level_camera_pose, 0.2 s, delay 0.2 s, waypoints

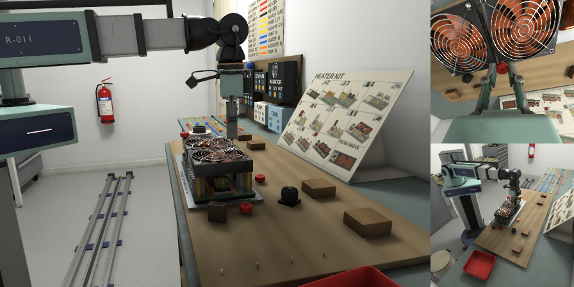R 36 140 695, 0 100 0, 2 0 100, 23. Base. Camera 276, -1 24 97, 100 3 0
R509535424500600500502500600023 B500500500

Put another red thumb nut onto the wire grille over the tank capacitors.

R509537424500600500502500600014 B500499500
